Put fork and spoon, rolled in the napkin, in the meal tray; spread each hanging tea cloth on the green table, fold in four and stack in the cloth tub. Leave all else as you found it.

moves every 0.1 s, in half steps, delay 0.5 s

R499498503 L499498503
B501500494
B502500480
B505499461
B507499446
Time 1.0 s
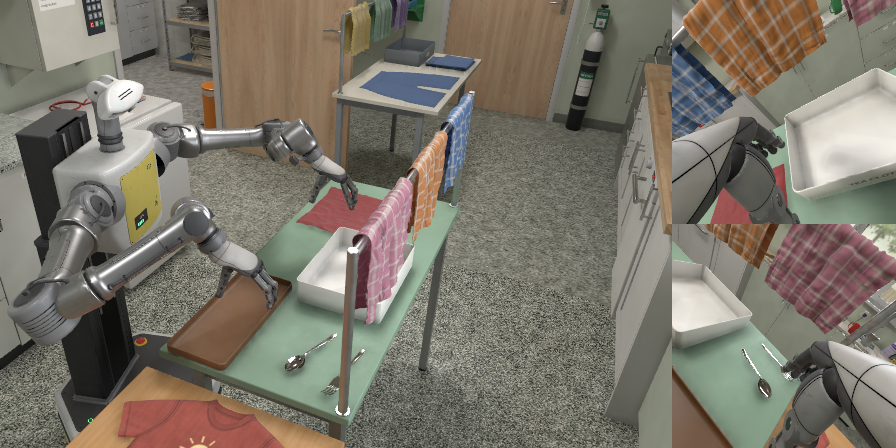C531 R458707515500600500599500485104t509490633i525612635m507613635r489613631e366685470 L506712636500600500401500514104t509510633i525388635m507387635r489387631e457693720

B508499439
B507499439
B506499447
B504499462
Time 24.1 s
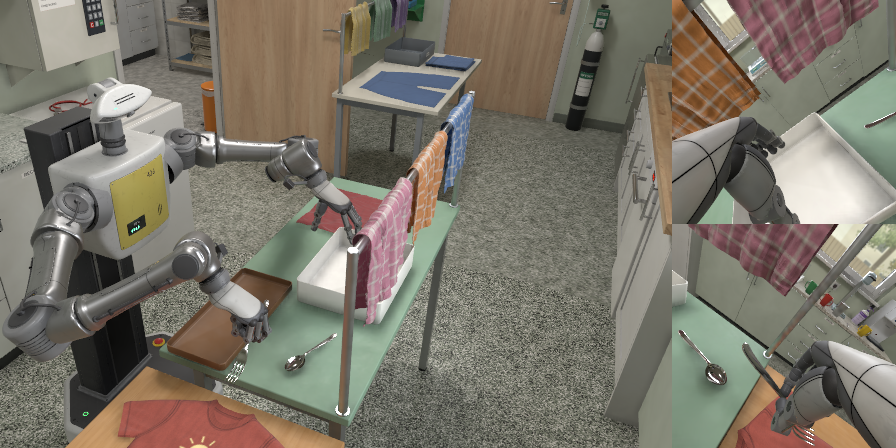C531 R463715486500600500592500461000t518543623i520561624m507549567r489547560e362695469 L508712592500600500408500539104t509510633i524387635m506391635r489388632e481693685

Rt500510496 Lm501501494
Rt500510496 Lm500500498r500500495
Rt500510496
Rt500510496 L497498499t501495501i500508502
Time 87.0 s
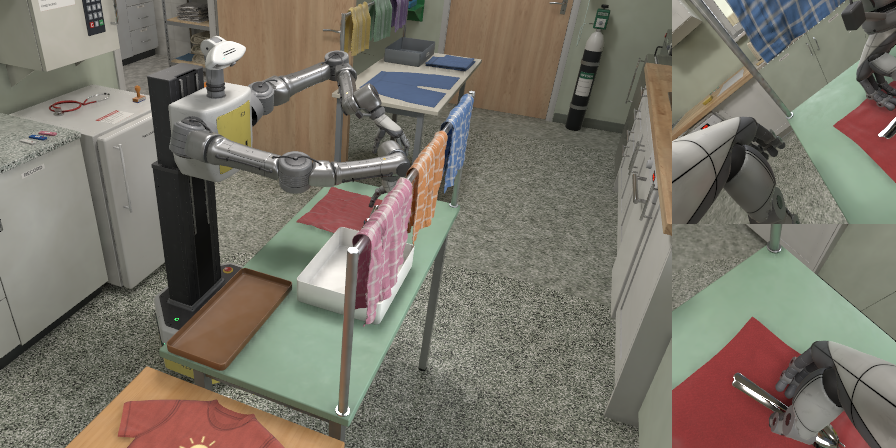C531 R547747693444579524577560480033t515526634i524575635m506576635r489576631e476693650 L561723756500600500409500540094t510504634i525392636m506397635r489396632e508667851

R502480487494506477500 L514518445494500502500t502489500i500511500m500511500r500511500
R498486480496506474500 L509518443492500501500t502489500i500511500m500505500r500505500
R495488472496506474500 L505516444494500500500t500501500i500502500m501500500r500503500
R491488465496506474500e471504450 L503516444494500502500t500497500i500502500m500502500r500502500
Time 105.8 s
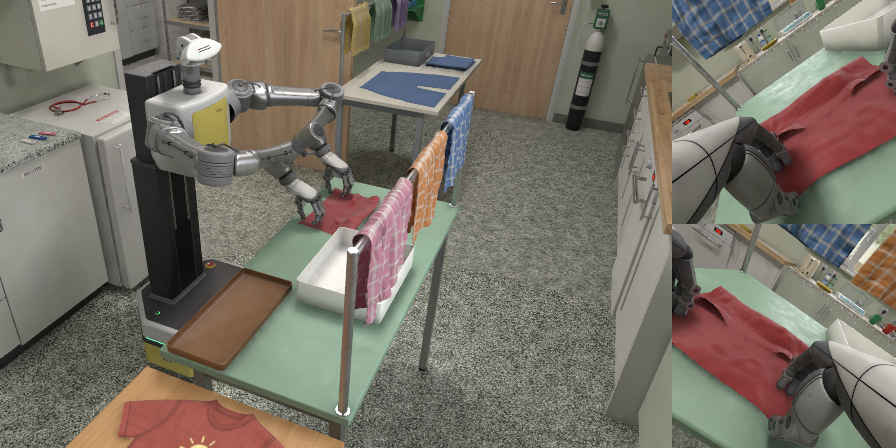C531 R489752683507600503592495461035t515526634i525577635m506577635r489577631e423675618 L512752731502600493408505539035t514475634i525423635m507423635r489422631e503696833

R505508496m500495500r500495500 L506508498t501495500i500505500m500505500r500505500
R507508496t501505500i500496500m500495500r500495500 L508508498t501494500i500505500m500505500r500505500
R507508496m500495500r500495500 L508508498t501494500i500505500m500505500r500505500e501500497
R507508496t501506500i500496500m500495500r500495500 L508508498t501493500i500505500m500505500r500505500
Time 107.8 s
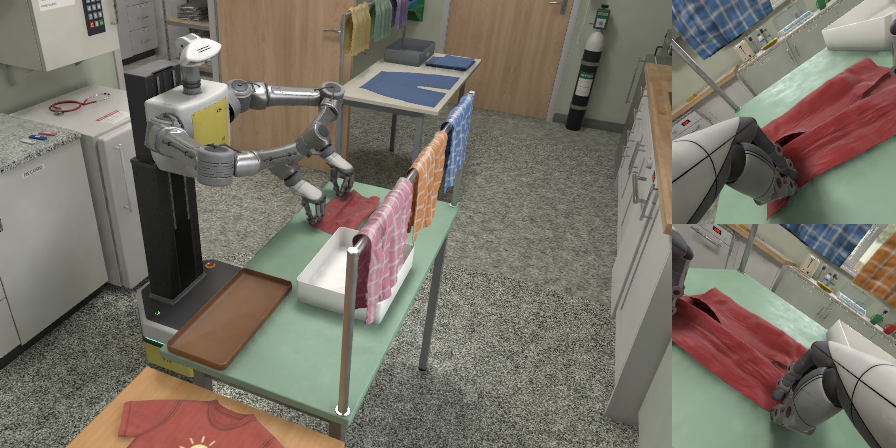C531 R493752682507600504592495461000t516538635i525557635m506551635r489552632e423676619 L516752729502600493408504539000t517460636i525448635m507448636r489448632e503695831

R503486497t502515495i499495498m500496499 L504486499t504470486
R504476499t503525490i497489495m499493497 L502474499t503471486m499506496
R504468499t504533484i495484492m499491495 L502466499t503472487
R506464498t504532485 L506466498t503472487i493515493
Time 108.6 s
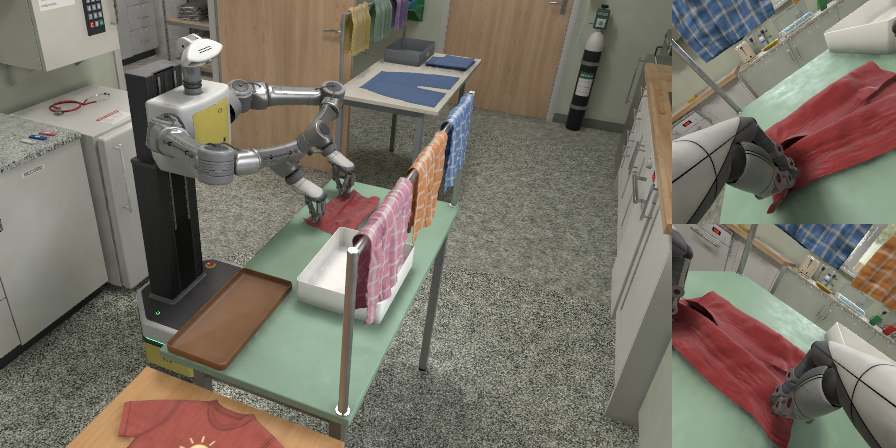C531 R494748681507600503592495460000t517545635i526551635m506550635r489552632e423673619 L517748729502600493408505539000t518451634i528447635m506453633r489449631e503692832

R513474494501500504500t501509497i498493498m500501500r500501500e501486504 L511476494501500504500t503475488
R509482495t501509497i498494497 L507482496t503475488i495521491
R507486496501500502500t500503499i499497498m500501500 L505486496t503475487
R505490496i499498499m500501501 L504492499t503475487
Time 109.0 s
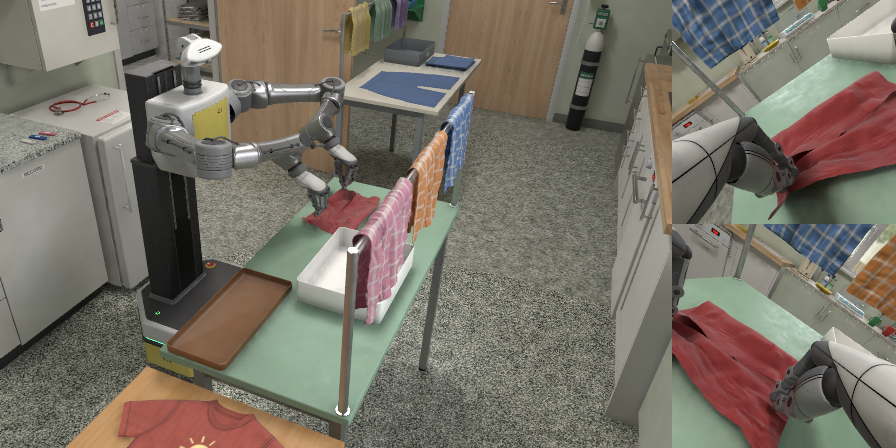C531 R497742680505600504592497460000t518547634i526556636m506551634r489554632e422669619 L520742728500600494408502539000t519450633i527444636m506455632r489449631e504687831

Lt503475488
Rt501503499 Lt503476488
Rt500502499 Lt503476488
Lt503476488i493519492
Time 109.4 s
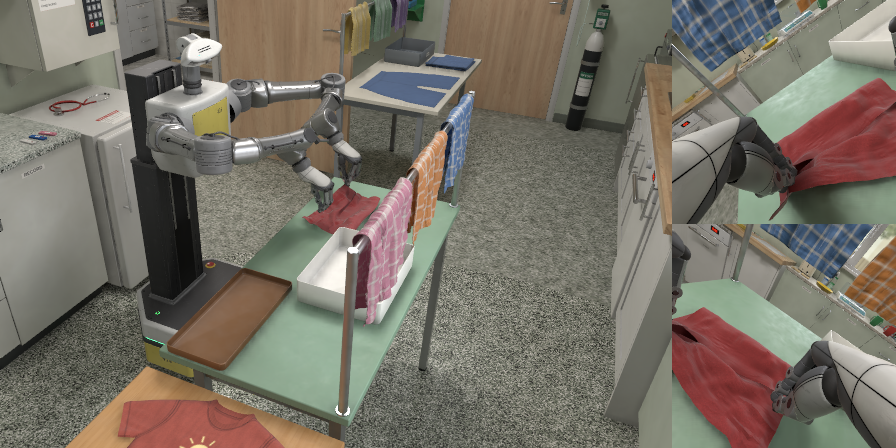C531 R499738679502600504592500461000t518547634i525556636m506553634r489555632e422667619 L521738727498600495408500539000t519450634i527444636m506455632r489449631e504684830

Lt499504501i497501499m500490503r500496500
L497498499
hold
Lt500496498i498507497m500495502
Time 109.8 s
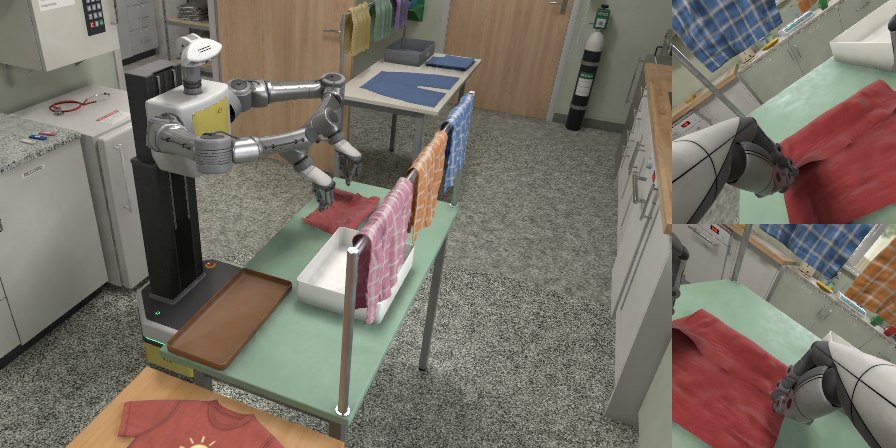C531 R500737678502600505592500460000t518546634i525557636m506553635r489555632e422666619 L522738727498600495408500539000t519449633i527445636m506455632r489449631e504684830

Lt500493498i498509497m500497502
Lt501497499i499506498m500496502
Lt500502500i499504499m500495503
Ri500497499 Lt499503500i499503499
hold
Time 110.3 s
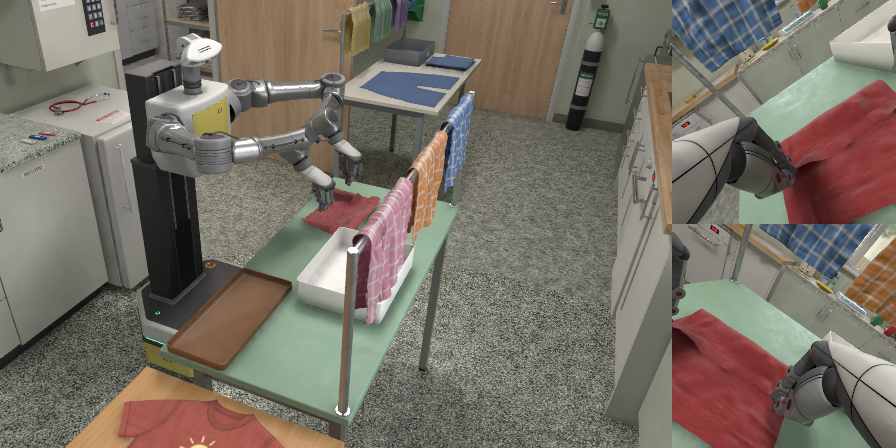C531 R499737678502600505592500460000t518546634i525557636m506553635r489555632e422666619 L522738727498600495408500539000t519450634i526442637m506451633r489445631e504684830

Lt500501500i499504499
Lt500500499
hold
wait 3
Lm500495502
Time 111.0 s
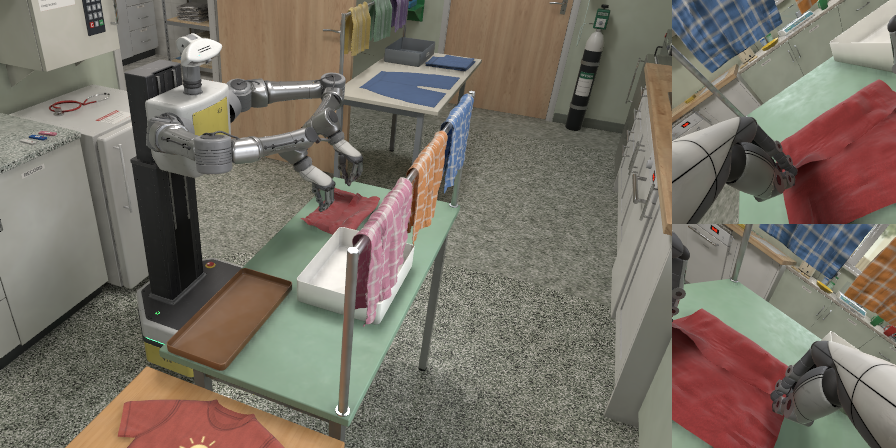C531 R499737678502600505592500460000t518546634i526556636m506553635r489555632e422666619 L522738727498600495408500539000t518451633i526442637m506450633r489445631e504684830

hold
hold
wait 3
Li500502499
hold
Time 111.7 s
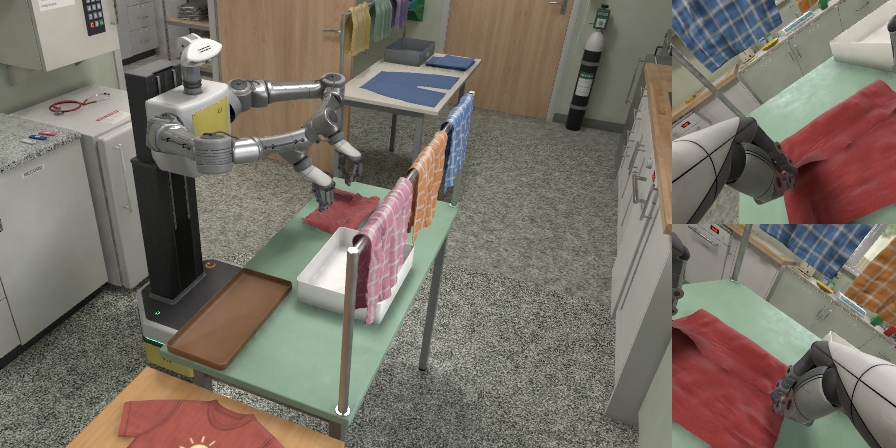C531 R499737678502600505592500460000t518546634i526556636m506553635r489555632e422666619 L522738727498600495408500539000t518452633i526443636m506448634r489445631e504684830

Lt500499499
R496500501t500498500i500502500m501505501r500505501 L496500501t499504500i500497500m500495501r500495501
R494500502t497483501i501515502m501516502r500516501 L494500502502500499500t497518502i501485502m500488502r500484501
R491504505t495471500i501528501m500526501r500527501 L493502504t495529501i501472501m501475502r500473501
R487506506t495471500i500526501m500524500r500528499 L489504506t495529500m501473500r500473499
R484508507497500499500i498517499r500517499 L485508507i499483499m500481499
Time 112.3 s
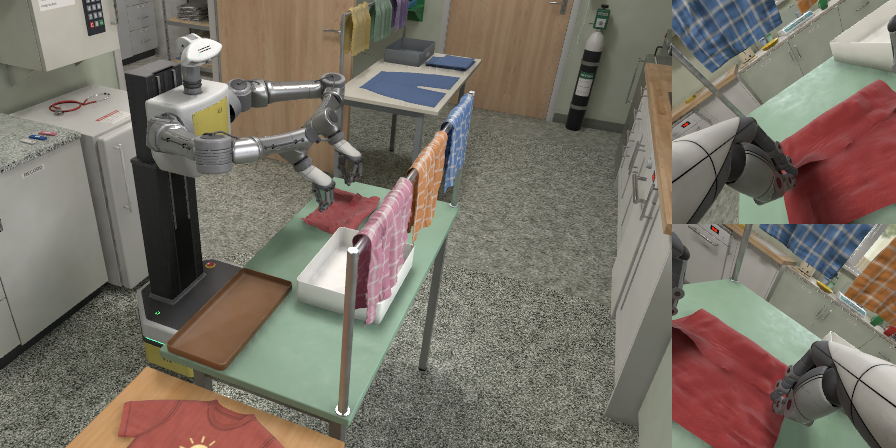C531 R499737678502600505592500460000t518546634i526556636m506553635r489555632e422666619 L522738727498600495408500539000t518453633i526443636m506446635r489445631e504684830

R484510507t499492499i498508498m500510499 L485508507501500497500i498492499m500490499
R482512508497500499500t500498499i499503498 L485512507t500502500
R484514507i500501499 L485514505501500497500i499499499
R485516507496500499500t500501500m500502500 L485514505501500497500
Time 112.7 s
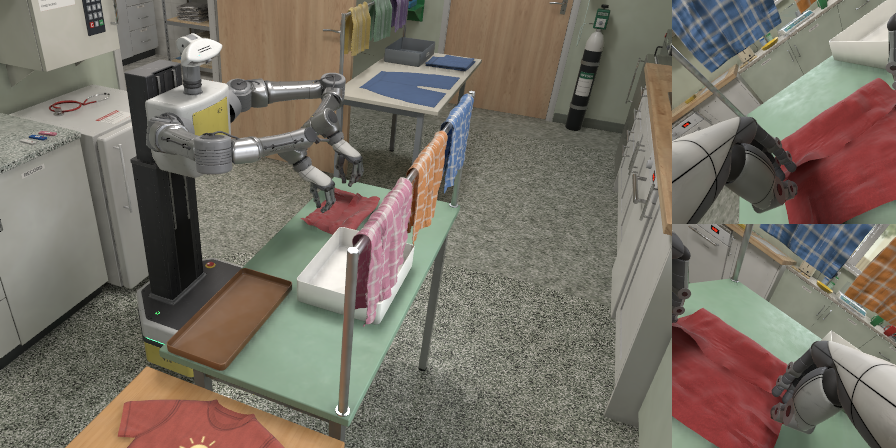C531 R498738679502600505592500460031t515527635i527575638m507572636r489575633e422667619 L521738727498600496408500539031t515473634i527424638m506429637r489425633e504684830

R487518506 L487514504501500497500
R489518506 L490518503501500497500t500499501
R490520503498500501500 L492520502
R492522502 L494520502
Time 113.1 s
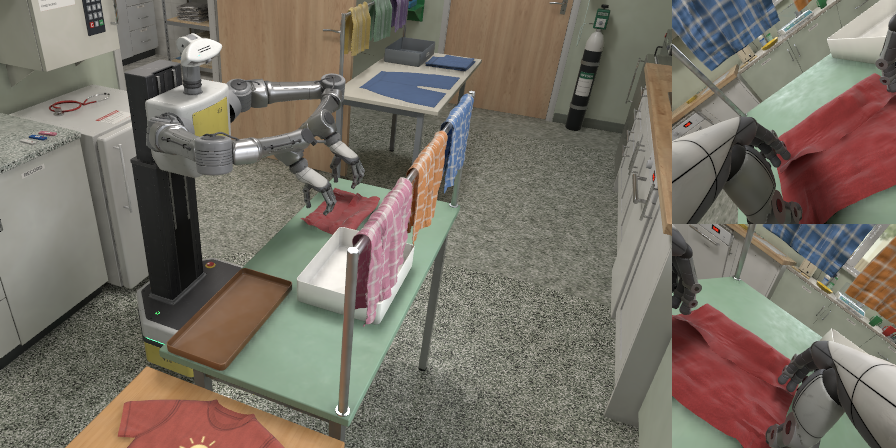C531 R495740680503600503592499460056t513514634i525587636m507586635r489587632e422668619 L518741729499600496408501539057t513486633i526412636m506414636r489412631e504686830

R494522502 L494520502
R496520501 L496522501
R496520501 L496522501
R496518501 L496520501e501508496
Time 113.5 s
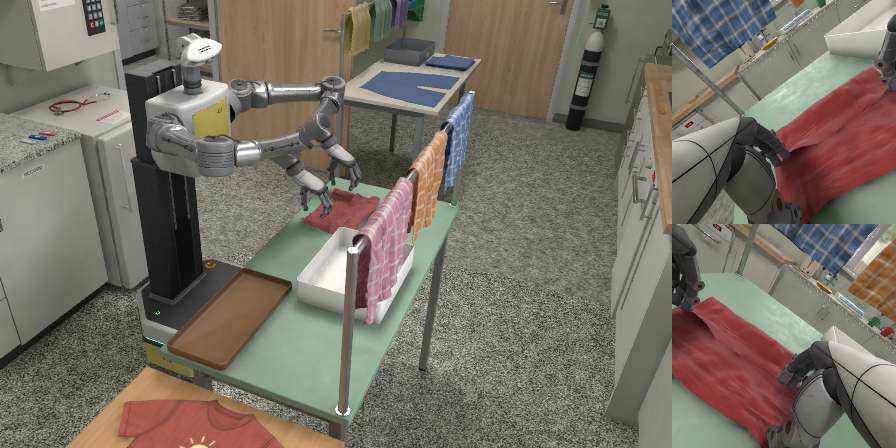C531 R493744681503600501592498461055t513515634i525587636m507587635r489587632e424670620 L516744729501600497408502539056t513486634i525413636m506414636r489412631e504689830

R498516501 L496516501
R498512501 L498512501
R498510501 L498508501
L498506501
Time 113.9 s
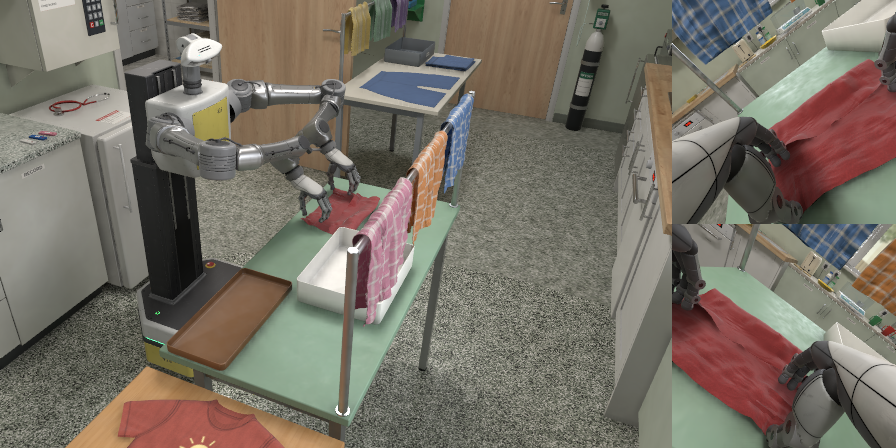C531 R493749682503600501592498461055t513515634i525587636m507587635r489587632e424672620 L516749730501600497408502539056t513485634i525413636m506414636r489412631e504692830

hold
Rt500499500
hold
R498504501499500498500t500500501i500499500m500499500r500499500 Lt500499500i499501500m500501500r500501500
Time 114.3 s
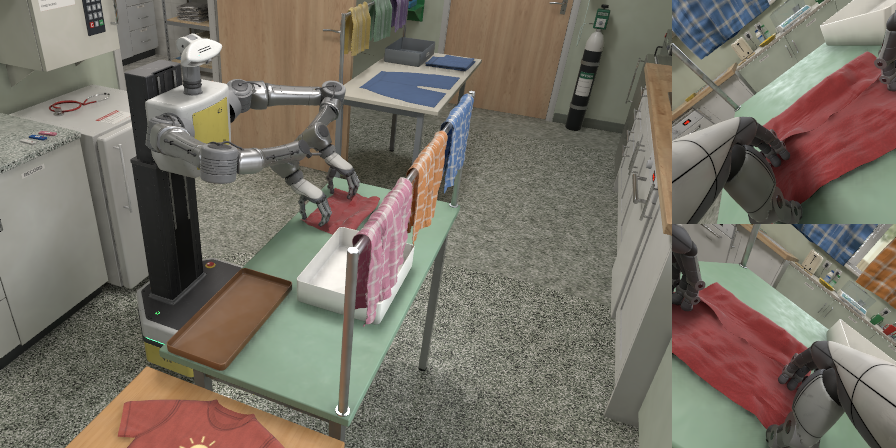C531 R492752682503600501592498461055t513515634i525587636m507587635r489587632e425674620 L516752730501600497408502539056t513486634i525413636m506414636r489412631e504693830

Rt501504501i500496500m500496500r500495500 Lt501496500i499504500m500505500r500504500
R499504498i500495500m500495500 Lt501495500i500505500r500505500
Rt501504500i500495500m500495500r500494500 Li500505500m500506500r500505500
Rt501505500i500495500m500495500r500494500 L500504500i500506500m500506500r500505500
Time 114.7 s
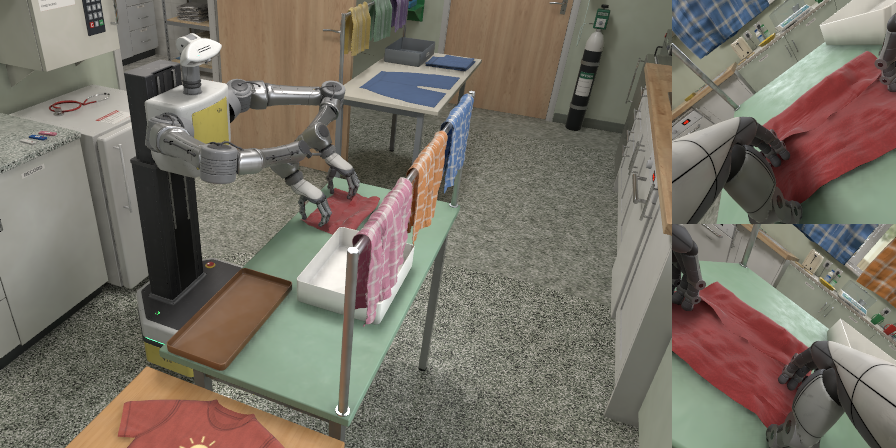C531 R492752682502600501592498461055t513515634i525587636m507587635r489587632e425674620 L516752730501600497408502539056t513485634i525413636m506414636r489412631e504693830

Ri500494500m500495500r500494500 Lt501495500i500506500m500506500r500505500
Ri500494500m500495500r500494500 Li500506500m500506500r500505500
Rt501506500i500494500m500495500r500494500 Lt501494500i500506500m500506500r500505500
Ri500494500m500495500r500494500 Li500506500m500506500r500505500
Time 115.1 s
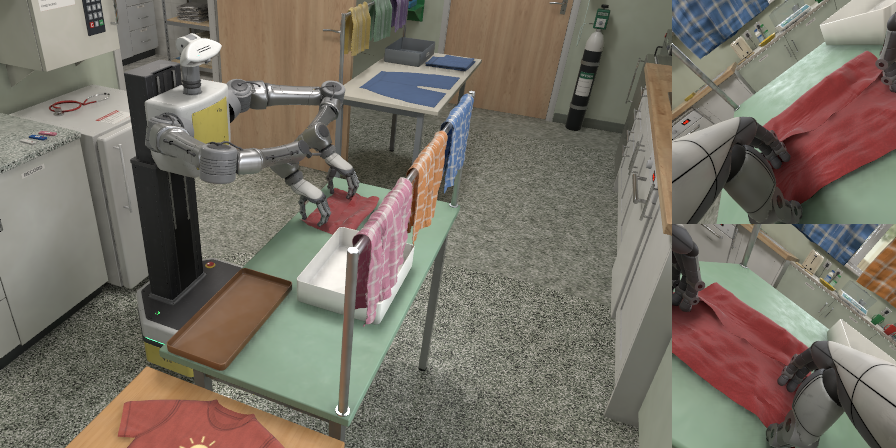C531 R492752682502600501592498461050t513516634i525582636m507582635r489582632e425674620 L515752730501600497408502539051t513485634i525417636m506418636r489417631e504693830

Rt501507500i500494500m500495500r500494500 Lt501493500i500506500m500506500r500505500
Rt501508500i500494500m500495500r500494500 Li500506500m500506500r500505500
Ri500494500m500495500r500494499 Lt501492500i500506500m500506500r500505500
Rt502509499i500494500m500495500r500494499 Lt501492500i500507500m500506500r500505500
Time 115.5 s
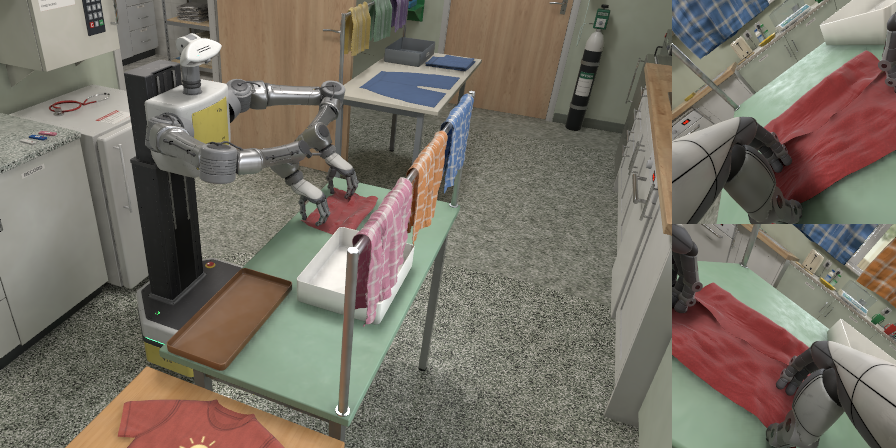C531 R492752682502600501592498461043t513516635i525575636m507576635r489574632e425674620 L516752730501600497408502539043t513484634i525425636m506425636r489423631e504693830

Rt502510499i500494500m500495500r500494500 Lt501491500i500507500m500506500r500505500
Rt502510499i500494499m500495500 Lt502491499i500507499m500506499r500505500
Ri500494500m500495500r500495500 L500506500t502490499i500507499m500506499r500505500
Rt501508500i500494500m500495500r500494500 Lt502490499i500506499m500506499r500505500
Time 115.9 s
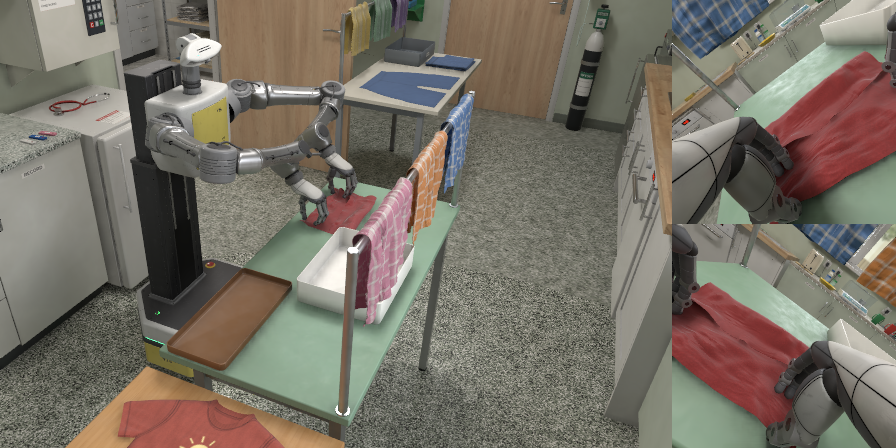C531 R492752682502600501592498461035t513517635i525568636m507570635r489567632e425674620 L516752730501600497408502539033t513482635i525432636m506432636r489429631e504693830

Rt501507500i500495500m500495500r500494500 Li500505500m500505500r500505500
Rt501508500i500494499m500495500r500495500 Lt501493500i500504500m500504500r500505500
Rt502510500i500494499m500495500r500495500 Lt501493500i500504500m500504500r500505500
Rt502510499m500495500 Lt501492500i500504499m500505500r500505500
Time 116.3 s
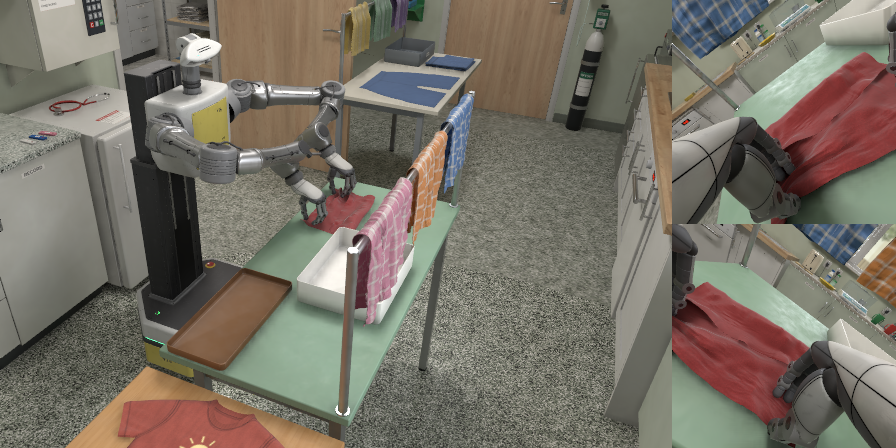C531 R492752682502600501592498461023t514523634i525561635m506564635r489561632e425674620 L516752730501600497408502539020t514476634i525441635m506439635r489435631e504693830

Rt502511499m500495500 Lt502491499r500505500
Rt502510500m500495500 Lt502490499r500505500
Rt501508500m500496500 Lt502491500r500504500
Rt502509500 Lt501491500
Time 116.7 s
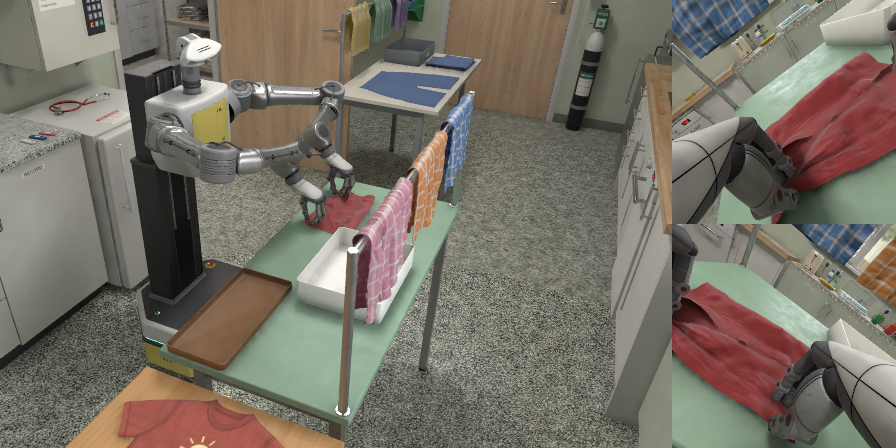C531 R492752682502600501592498461013t515527635i525554635m507558635r489554632e425674620 L516752730501600497408502539010t515471635i525446636m506445635r489441632e504693830

Rt502511499
Rt502511499 Lt502486496i498505498m500504498
Rt502511499 Lt503475491i496511496m500507497
Rt502511498i500501500 Lt504466486i495516493m499510495
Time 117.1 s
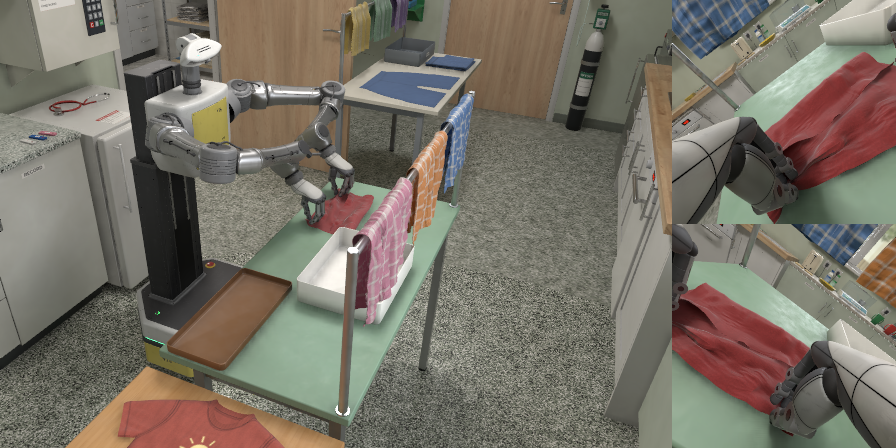C531 R492752682503600501592498461002t516534636i525551635m507552636r489552632e425674620 L516752730501600497408502539002t516466635i526447635m506448636r489447632e504693830

Ri499499500m500498499 Lt504467486
Rt502520493i497492497m499495497 Lt504467486i496516493
Rt504529487i496486494m499492495 Lt504467486
Rt504534485i495483493m499491495 Lt504466486
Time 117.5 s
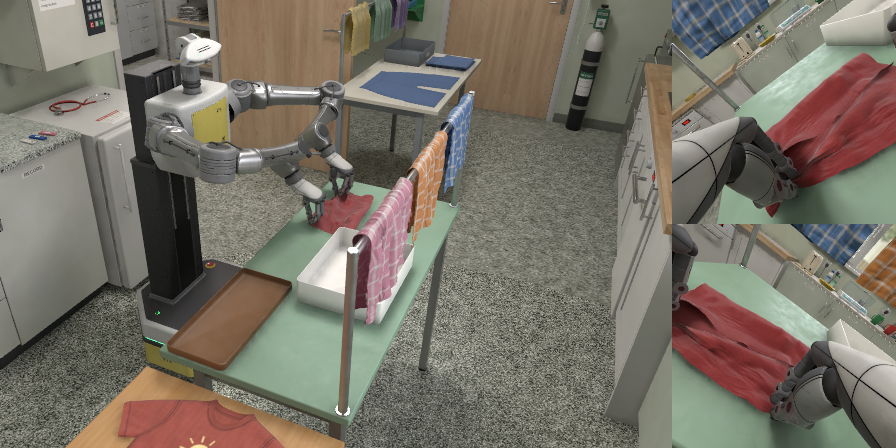C531 R492752682503600501592498461000t516539636i525552635m507551636r489552632e425674620 L516752730501600497408502539000t516464635i525447635m507448636r489448632e504693830

Rt504530486 Lt504466486
R500502500t503525488 L500506500t504466486
Rt503525488 Lt504466486
R502502499t503525488 Lt504466485
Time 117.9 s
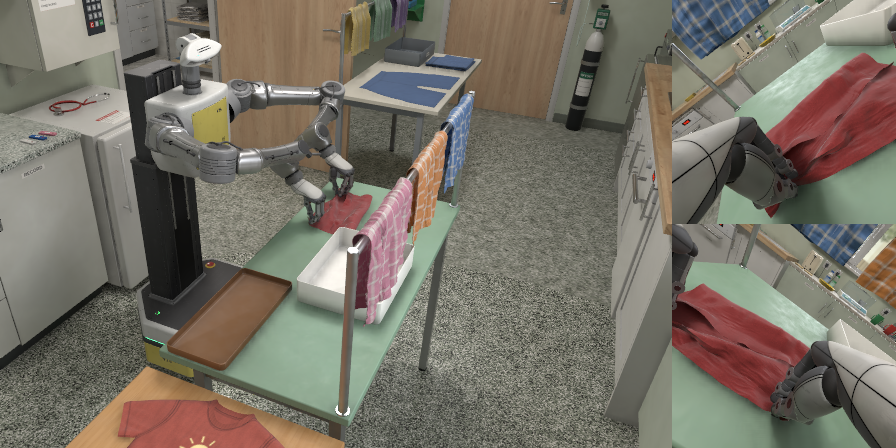C531 R492752682503600501592498461000t517545635i526554636m506550635r489552632e425674620 L516752730501600497408502539000t516464635i526449635m506448636r489448632e504693830

Rt503525488 L502506499t504466485
Rt503525488 Lt504466486
R501502497t503525488 L502506499t504466486
Rt503525488 Lt504466486
Rt503525488 L502506499t504466486
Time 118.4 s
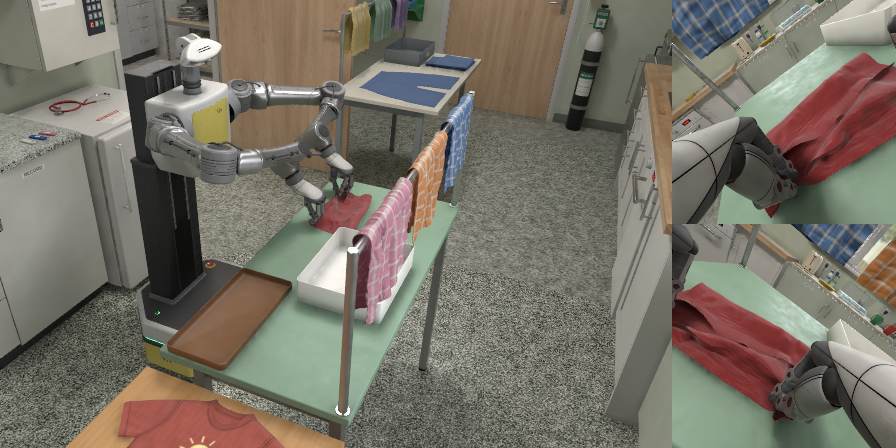C531 R493752682503600501592497461000t518549633i528552635m506548634r489552632e425674620 L516752730501600497408502539000t516464635i526449635m505448636r489448632e504693830

R502502499t503525488 Lt504466486
Rt503525488 L502506499t504466486
Rt503525488 Lt504466486
Rt503525488 L502506499t504466486
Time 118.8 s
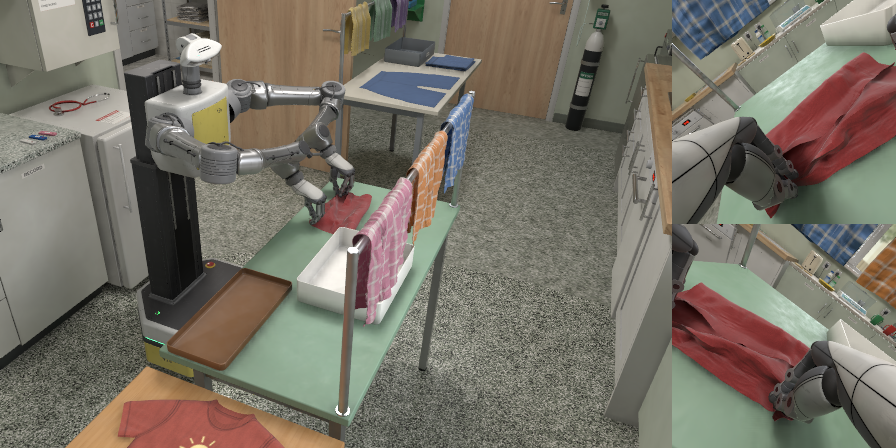C531 R493752681503600501592497461000t518549634i528552635m506548634r489552632e425674620 L516752729501600497408502539000t516464635i526450634m505448636r489448632e504693830

R501502497t503525488 Lt504466486
Rt503525488 L502506499t504466486
Rt503525488 L502506499t504466486
R502502499t503525488 L502506499t504466486
Rt503525488 Lt504466486
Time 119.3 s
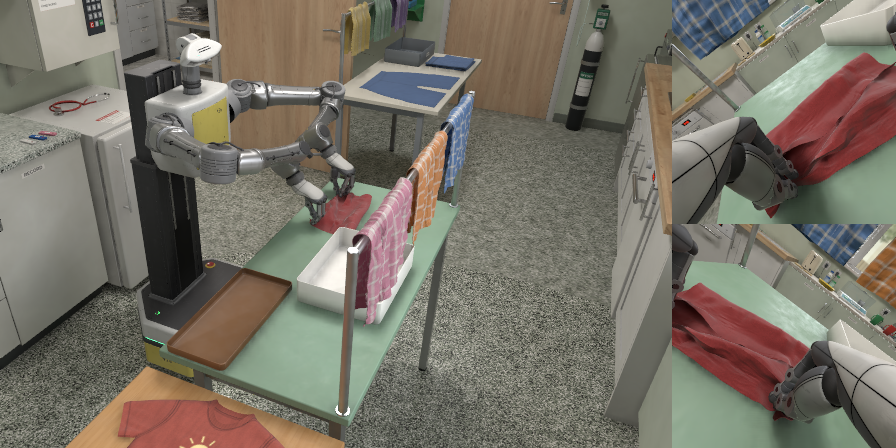C531 R493752681503600501592497461000t518549634i528552635m506548634r489552632e425674620 L517752729501600497408502539000t516464635i526450634m505448636r489448632e504693830

Rt503525488 L502506499t504466486
Rt503525488 Lt504466486
Rt503525488 Lt504466486
Rt503525488 Lt504466486
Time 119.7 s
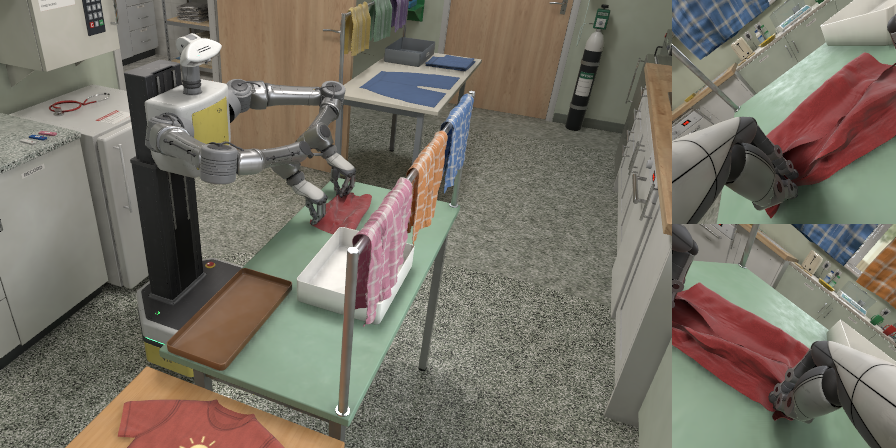C531 R494752681503600501592497461000t518549634i528552635m506548634r489552632e425675620 L517752729501600497408502539000t516464635i526450634m505448636r489448632e504693829

Rt503525488 Lt504466486
Rt503525488 Lt504466486
Rt503525488 Lt504466486
Rt503525488 L500504500t504466486
R501498497t503525488 L500502500t504466486
R499494498t503525488 L500498500t504466486
R500490500t503525488 L498494501t504466486
R498486501t503525488 L498488501t504466486
R498482501t503525488 L496482501t504466486
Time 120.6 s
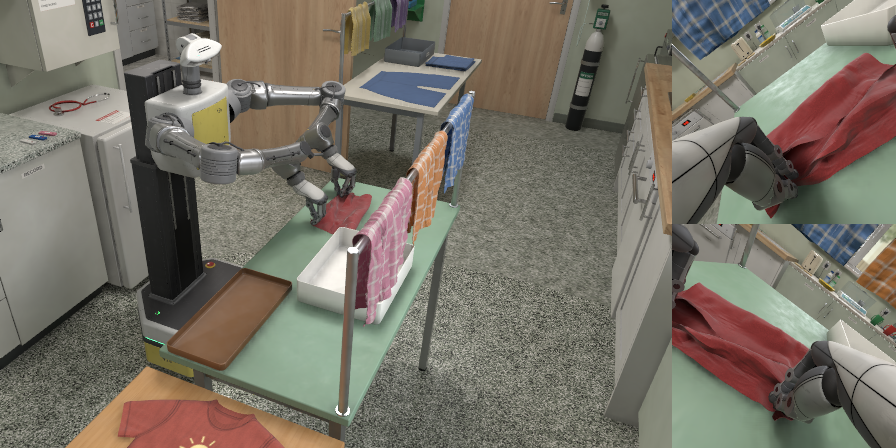C531 R494752681503600501592497461000t518549634i528552635m506548634r489552632e425675620 L517752729501600497408502539000t516464635i526450634m505448636r489448632e504693829

R496482501t503525488 L496482501t504466486
R496486501t503525488 L498484501t504466486
R498490501t503525488 L500488500t504466486
R500492500t503525488 L500492500t504466486
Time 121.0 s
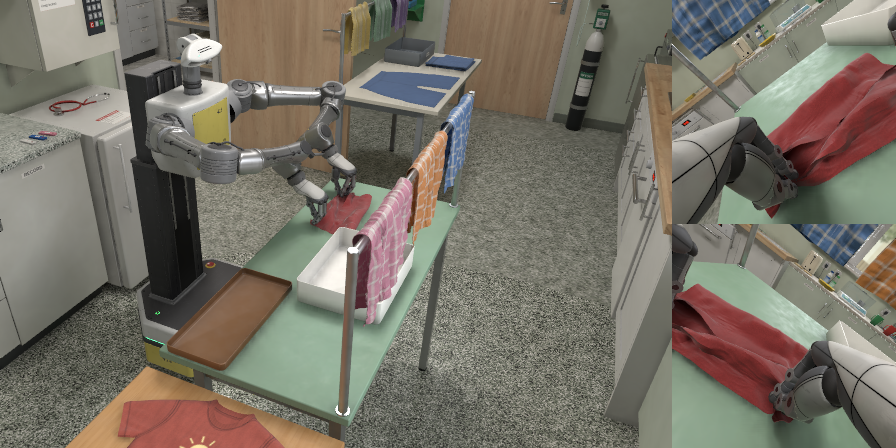C531 R495751681503600501592497461000t518549634i528552635m506548634r489552632e425674620 L518751729501600497408502539000t516464635i526450634m505448636r489448632e504692829

R498494501t499497501i497503500m500507501r500504500 L498494501t504466486
Lt504466486
Lt504466486
Rt501506498i498494498m500501501 Lt504466486
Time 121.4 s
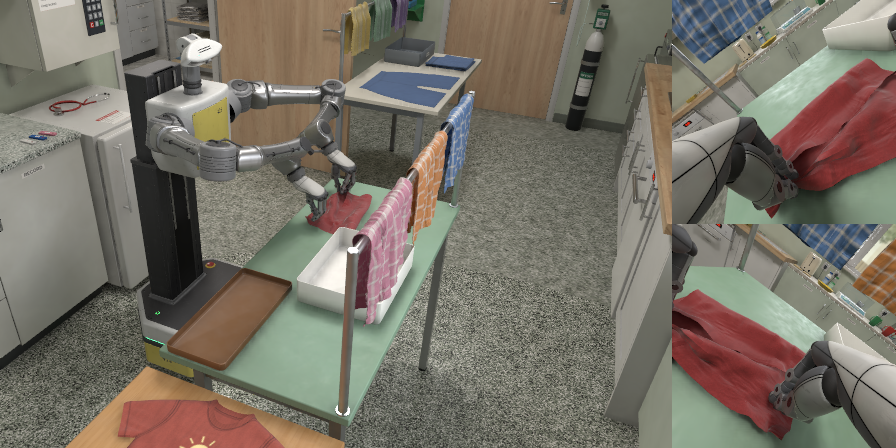C531 R494748681503600501592497461000t518549634i528552635m506548634r489552632e424672620 L518748729501600497408502539000t516464635i526450634m505448636r489448632e504691830

Rt501505498i498494498 Lt504466486
Rt500499499i499496499m500502501 Lt504466486
Rt500497500i499497499m500503501 Lt504466486
Rt500498500 Lt504466486
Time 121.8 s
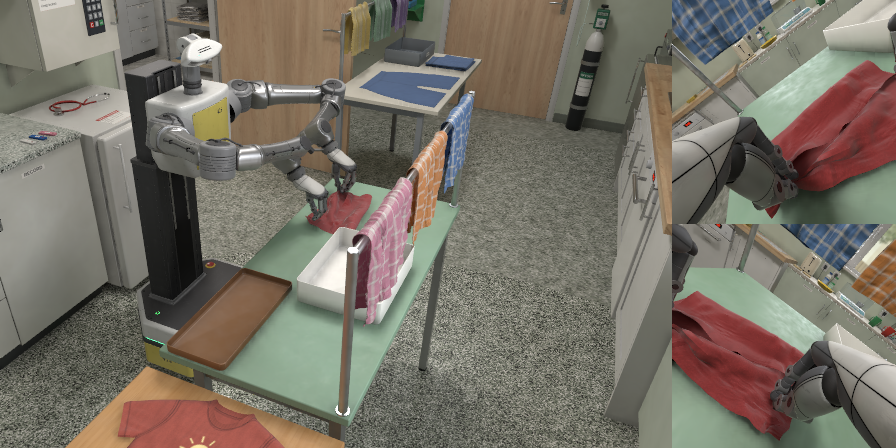C531 R494748681503600501592497461000t518549634i526558636m506552634r489555632e424672620 L518748729501600497408502539000t516464635i526450634m505448636r489448632e504690830

Rt500500499i499497499 Lt504466486
R500498500t499496500i500502500m500507502r500504500 Lt504466486
R501498502t497483501i501513501m500513502r500515501 Lt504466486
R503500503t496475501i500522501m500522502r500520501 Lt504466486
R505500503t496476500i500520500m500523500r500522500 Lt504466486
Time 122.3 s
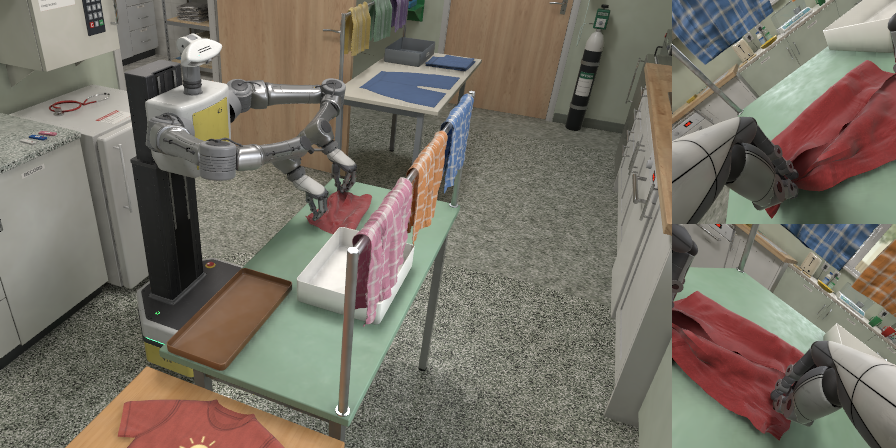C531 R494748681503600501592497461000t518548633i526557636m506552634r489556632e424672620 L518748729501600497408502539000t516464635i526450634m505448636r489448632e504690830

R508500504i499514499r500513499 Lt504466486
R508502504t499494500i499506499 Lt504466486
R506504504498500501500i499502499 Lt504466486
R503508501 Lt504466486
R501508502 Lt504466486
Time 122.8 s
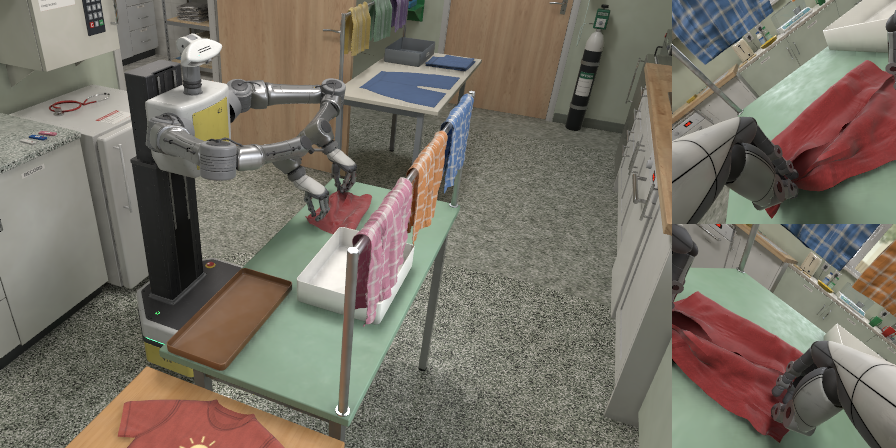C531 R495748681503600501592497461025t515530634i527573637m506569636r489572633e425672621 L518748729501600497408502539000t516464635i526450634m505448636r489448632e504690830

R500510500t500501500m501500500 Lt504466486
R498510501 Lt504466486
R498512501 Lt504466486
R498510501 Lt504466486
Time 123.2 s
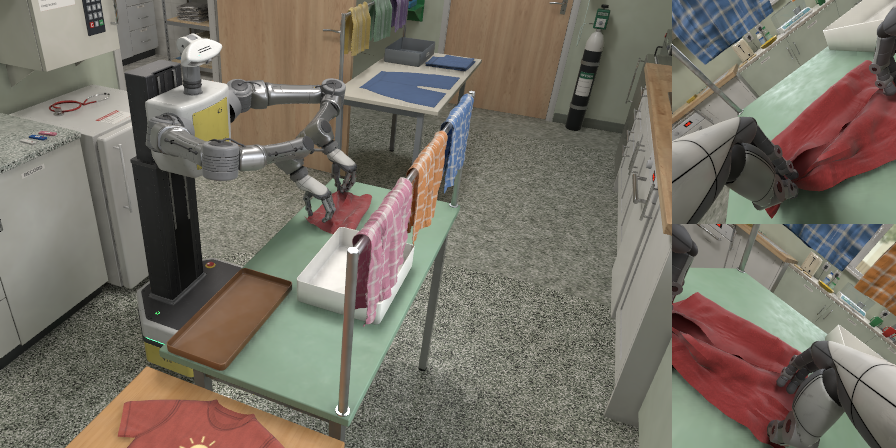C531 R497749682503600500592498461045t514520634i525581636m506581635r489581632e427672622 L518748729501600497408502539000t516464635i526450634m505448636r489448632e504690830

R498508501 Lt504466486
R498506501 Lt504466486
R497506499 Lt504466486
Lt504466486
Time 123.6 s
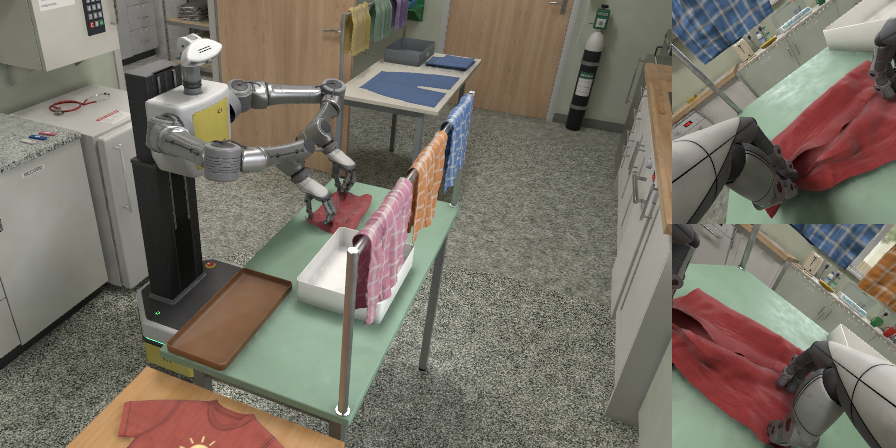C531 R497751682503600500592498461044t514521634i525581635m507581635r489581632e427674622 L518748729501600497408502539000t516464635i526450634m505448636r489448632e504690830

Lt504466486
Rt500500501 Lt504466486
Lt504466486
Ri500499500m500499500r500499500 Lt504466486
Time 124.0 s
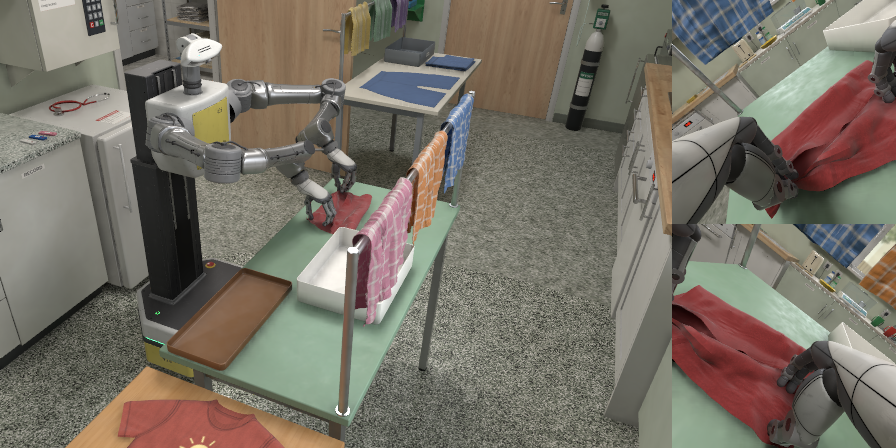C531 R497752682503600500592498461044t514521634i525581635m507581635r489581632e427675622 L518748729501600497408502539000t516464635i526450634m505448636r489448632e504690830

Rt500503500i500495500m500495500r500495500 Lt504466486
R496506501t501505500 Lt504466486
Ri500495500m500495500r500495500 Lt504466486
R496506501t501505500i500495500m500495500r500495500 Lt504466486
R496506501t501505500i500495500m500495500r500495500 Lt504466486
R496506501t501505500i500495500m500495500r500495500 Lt504466486
